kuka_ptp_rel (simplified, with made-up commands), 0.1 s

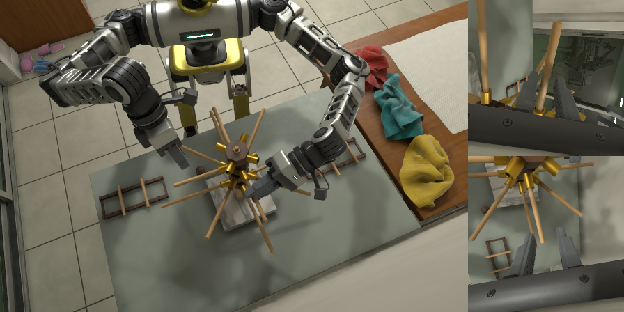R joints 109 22 -69 74 -87 100 -55, 520 -67 401, 30 24 -92, 87 32 36, 30. L joints 80 40 -64 78 117 -54 -145, 593 82 302, 32 -85 -42, -7 -47 88, 23. Torso joints 340. Base. Camera 810 37 1005, -42 2 -91, 12 99 -4

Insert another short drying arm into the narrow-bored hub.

L: GRIP(29.6)
